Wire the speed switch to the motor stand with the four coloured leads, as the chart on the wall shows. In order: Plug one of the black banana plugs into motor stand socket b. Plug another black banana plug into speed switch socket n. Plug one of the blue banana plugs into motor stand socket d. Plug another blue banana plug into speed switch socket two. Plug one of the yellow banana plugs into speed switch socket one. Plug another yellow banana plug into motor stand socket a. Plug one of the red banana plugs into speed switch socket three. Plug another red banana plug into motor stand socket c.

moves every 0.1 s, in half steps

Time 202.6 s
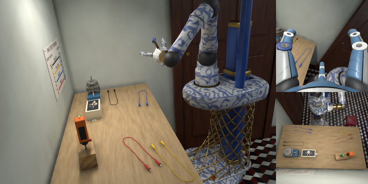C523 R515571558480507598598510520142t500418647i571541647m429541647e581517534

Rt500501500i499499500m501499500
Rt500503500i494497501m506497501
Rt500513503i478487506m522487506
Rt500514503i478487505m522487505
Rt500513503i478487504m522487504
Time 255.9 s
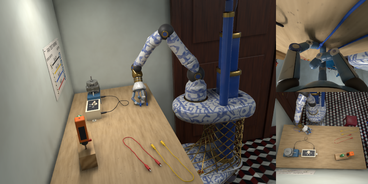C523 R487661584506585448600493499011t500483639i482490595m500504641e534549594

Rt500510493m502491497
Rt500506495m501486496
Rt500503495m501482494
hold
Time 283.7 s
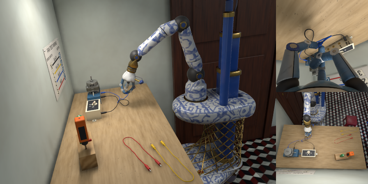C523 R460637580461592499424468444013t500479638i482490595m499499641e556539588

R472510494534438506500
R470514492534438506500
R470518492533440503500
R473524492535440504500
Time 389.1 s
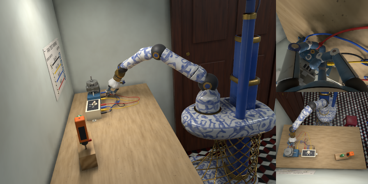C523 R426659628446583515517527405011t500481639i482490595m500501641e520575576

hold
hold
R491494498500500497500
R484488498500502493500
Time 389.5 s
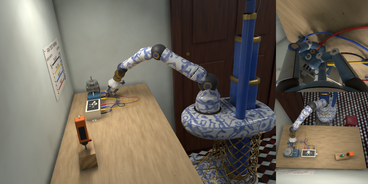C523 R425658628447583515516527405011t500481639i482490595m500501641e520575575

R477488497
R478492496
R482498497501500498500
R485498496
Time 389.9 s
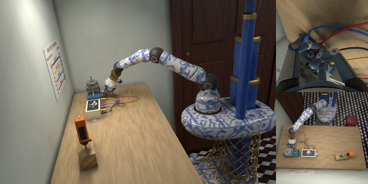C523 R421657627449585516517527405011t500481639i482490595m500501641e517579574

R487500497499498504500
R486498499498498509500
R486498499
R482500497
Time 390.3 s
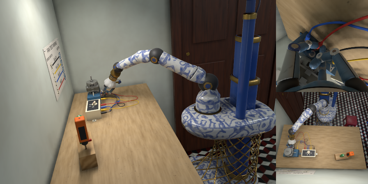C523 R418657627447583515516528405012t500481638i482490595m502501640e516580575

R488500496500498503500
R491500495
R492500497
hold
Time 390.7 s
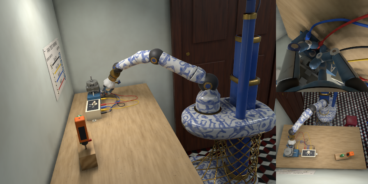C523 R417657627446583515516528405014t500481638i482490595m505501638e516581575

hold
hold
Rt500482504m496501503
Rt500483501m492500504
R496500499500500500500t500486499m489500505
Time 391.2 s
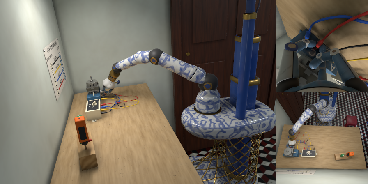C523 R416657626445583515517528405019t500469641i482490595m502500640e516581575

Rt500495499m491500503
Rt500503501m495500501
R500500500t500505502m499499500
Rt500504502m503498498
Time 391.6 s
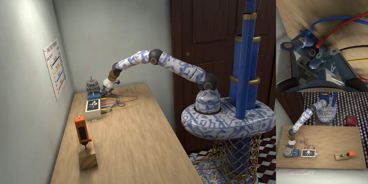C523 R417657627446583515517528405021t500468640i482490595m498501641e516581575

Rm507497497
Rm510497495
Rm511497494
hold
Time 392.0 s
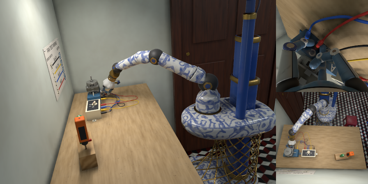C523 R416657627445583515517528405022t500469642i482490595m506500638e516581575

Rm502497497
R502500501m495498501
R512500501499502502500m489499504
R523500503m484499506
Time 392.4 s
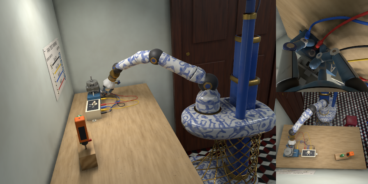C523 R417657627445582515516528405021t500469642i482490595m504499638e516580575

R526502505500502503500m483500506
R521506506500502503500m489501505
R512504504m499502502
R506502502m512501497
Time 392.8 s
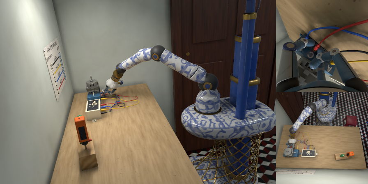C523 R422658628444581516514528405025t500469642i482490595m489501645e519576575

Rm518500494
hold
Rt500489501m505498497
Rt500509499m497498500
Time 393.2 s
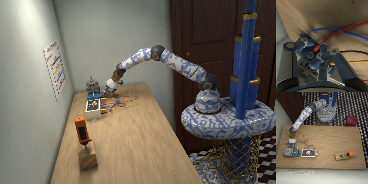C523 R422658628444581516514528405023t500467642i482490595m506501639e519576576

Rt500520499
Rt500520499
Rt500516499m498500500
Rt500518494m497498500
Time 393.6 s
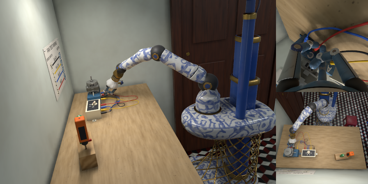C523 R422658628444581516514528405010t500483642i482490595m502502640e519576576

Rt500525487m496495499
Rt500525486m496491498
Rm496485496
Rt500519488m500482495
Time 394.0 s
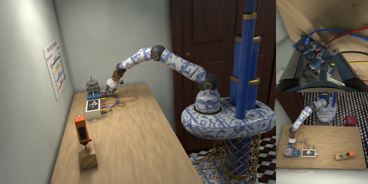C523 R422658629444581516514528405008t500491643i482490595m500507641e519576576

Rt500515490m503480493
hold
hold
R496498499
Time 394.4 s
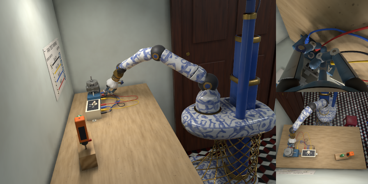C523 R422658628444581516514528405008t500490643i482490595m500505641e519576576

R496494502
R496494502
R494496501
R491498498
